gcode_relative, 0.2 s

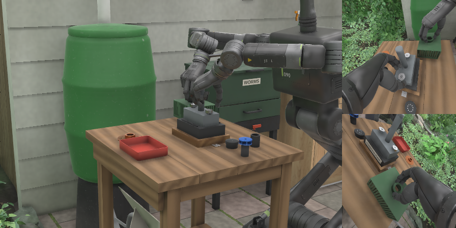R 441 -184 97, 0 0 -100, 91 42 0, 29, tips 16 26 124, 24 69 125, 6 70 125, -10 42 56, -22 42 51. L 532 45 138, -28 -19 -94, -58 82 1, 42, tips 15 -18 124, 24 -75 125, 6 -76 126, -10 -40 66, -21 -39 59. Base. Camera 1423 1340 519, -48 -84 -26, -87 50 1

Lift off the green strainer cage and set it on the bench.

T1 G91 G1 X-0.1 Y-0.4 Z-9.2 A0.0 B0.0 C0.0 S13.8
T1 M100 (thumb) -1.1 -0.9 1.0
T1 M100 (ring) -0.1 1.2 -0.2
T2 G91 G1 X0.0 Y0.0 Z0.0 A0.0 B0.0 C0.0 S42.1
